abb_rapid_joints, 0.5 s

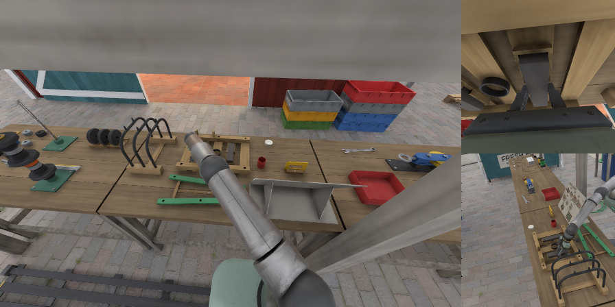R joints -40 78 -15 40 -7 39 44, 742 408 862, 50 -1 -86, 1 100 -1, 40. Torso joints 587. Base. Camera 14 157 1600, 70 6 -72, 8 -100 0
MoveAbsJ [-39.8,77.9,-15.2,39.7,-6.8,39.4,44.4], vmax, fine, tool0;
g_MoveTo 39.9;
Set_torso [586.9];
Set_base [0.0,0.0,0.0];

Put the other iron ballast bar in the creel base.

MoveAbsJ [-39.8,78.1,-15.2,39.2,-6.8,39.6,44.3], vmax, fine, tool0;
g_MoveTo 57.9;
